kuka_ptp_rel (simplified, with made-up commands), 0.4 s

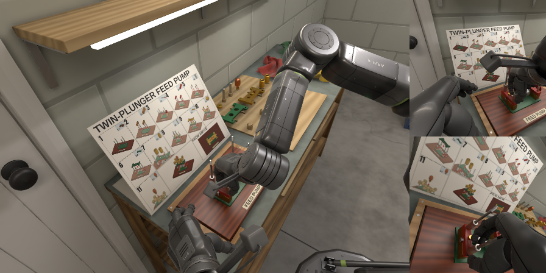R joints 121 2 -114 92 83 -96 131, 515 -17 88, 2 -6 -100, 68 -73 6, 22, tips 15 28 124, 24 66 125, 6 66 125, -10 41 61, -22 40 55. L joints 82 60 -66 106 105 -46 21, 519 139 152, -13 -60 -79, -89 43 -18, 96, tips 15 12 123, 21 -106 124, 4 -106 125, -13 -107 122, -28 -104 102. Torso joints 190. Base. Camera 426 362 610, 26 -71 -65, -96 -28 -8

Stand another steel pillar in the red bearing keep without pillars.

R: PTP_REL {A1 1.83, A2 0.51, A3 1.60, A4 -0.39, A5 1.33, A6 -1.46, A7 -1.74}
R: GRIP(23.4)
R: SET_ring({ring_x 0.1, ring_y 0.0, ring_z 2.0})
R: SET_little({little_x -0.6, little_y 0.2, little_z 3.9})
